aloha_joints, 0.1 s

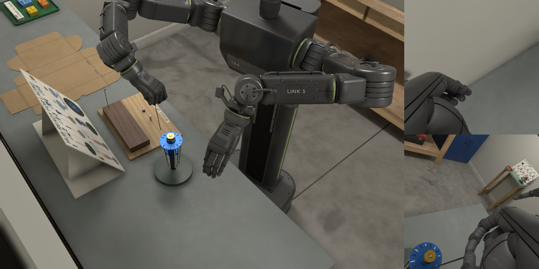R joints 115 40 -102 87 141 -77 -62, 489 -109 342, 0 0 -100, -26 96 0, 0, tips 15 32 90, 17 42 91, 5 38 53, -8 36 47, -18 35 43. L joints 130 43 -116 107 85 -67 64, 546 159 347, 0 0 -100, -100 0 0, 81, tips 13 10 103, 18 -89 104, 3 -90 105, -11 -90 102, -24 -88 86. Torso joints 784. Base. Camera 1061 493 1155, -52 -39 -76, -60 80 0
[2.277, 0.749, -2.018, 1.867, 1.490, -1.172, 1.125, 1.00, 0.013, 0.010, 0.103, 0.018, -0.089, 0.104, 0.003, -0.090, 0.105, -0.011, -0.090, 0.102, -0.024, -0.088, 0.086, 2.006, 0.704, -1.784, 1.525, 2.455, -1.335, -1.080, 0.00, 0.015, 0.032, 0.090, 0.017, 0.042, 0.091, 0.005, 0.038, 0.053, -0.008, 0.036, 0.047, -0.018, 0.035, 0.043, 0.784, 0.000, 0.000, 0.000]

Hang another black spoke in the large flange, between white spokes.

[2.278, 0.748, -2.017, 1.866, 1.492, -1.172, 1.124, 1.00, 0.013, 0.010, 0.103, 0.018, -0.089, 0.104, 0.003, -0.090, 0.105, -0.011, -0.090, 0.102, -0.024, -0.088, 0.086, 1.951, 0.545, -1.768, 1.426, 2.475, -1.337, -1.167, 0.00, 0.017, 0.041, 0.085, 0.017, 0.035, 0.086, 0.005, 0.037, 0.054, -0.008, 0.036, 0.047, -0.018, 0.035, 0.043, 0.783, 0.000, 0.000, 0.000]
